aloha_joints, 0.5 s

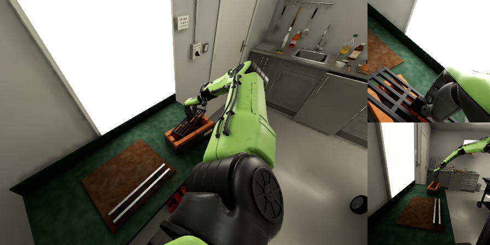R joints -53 97 59 33 99, 377 -655 253, -1 5 -100, 100 0 -1, 6, tips 16 37 124, 19 58 126, 3 57 125, -12 52 122. Torso joints 915. Base. Head -60 45. Camera 91 -73 833, 35 -62 -70, -87 -49 0
[-0.927, 1.690, 1.030, 0.575, 1.720, 0.06, 0.016, 0.037, 0.124, 0.019, 0.058, 0.126, 0.003, 0.057, 0.125, -0.012, 0.052, 0.122, 0.915, 0.000, 0.000, 0.000, -1.054, 0.781]

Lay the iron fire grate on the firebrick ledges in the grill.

[-0.958, 1.711, 1.030, 0.422, 1.961, 0.00, 0.017, 0.069, 0.109, 0.020, 0.036, 0.116, 0.005, 0.048, 0.120, -0.012, 0.052, 0.122, 0.916, 0.000, 0.000, 0.000, -1.053, 0.781]
